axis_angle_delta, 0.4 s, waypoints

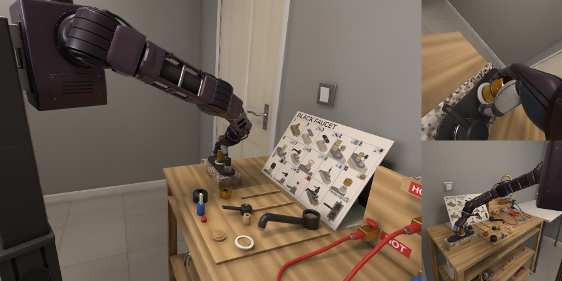R 566 -35 67, -2 1 -100, 20 98 1, 45, tips 13 11 104, 18 69 106, 3 69 106, -10 61 102, -23 63 91. Base. Camera -127 -720 474, 64 70 -31, 74 -67 3

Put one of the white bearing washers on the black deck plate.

position: 0.0 0.0 0.0; gripper: 6.1; thumb: 0.0 -0.8 0.0; index: 0.0 0.6 0.0; middle: 0.0 0.6 0.0; ring: 0.0 1.4 0.0; little: 0.1 1.3 0.0
base: 0.0 0.0 0.0
